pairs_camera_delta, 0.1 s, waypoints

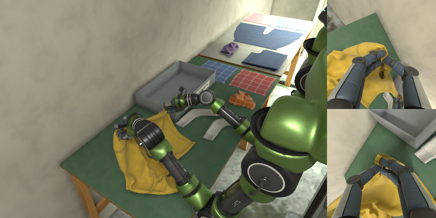R 24 1 1326, -54 31 78, 84 20 51, 0, tips 0 -8 145, 12 4 146, -12 2 147. L -175 96 1062, -54 31 78, -16 -95 27, 0, tips 0 11 144, 12 0 146, -12 -1 145. Base. Camera 1004, -4 -78 -62

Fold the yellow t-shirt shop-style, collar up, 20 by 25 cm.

R: position x=+9 y=+4 z=-6 rotation rx=+0.2 ry=+0.6 rz=+0.1 thumb thumb_x=+0 thumb_y=+29 thumb_z=-19 index index_x=+0 index_y=-22 index_z=-12 middle middle_x=+0 middle_y=-24 middle_z=-14 | L: position x=+9 y=+4 z=-7 rotation rx=+0.0 ry=-0.1 rz=+0.0 thumb thumb_x=+0 thumb_y=-27 thumb_z=-16 index index_x=+0 index_y=+22 index_z=-13 middle middle_x=+0 middle_y=+20 middle_z=-12 | base forward=+9 left=+0 turn_left=+0.0
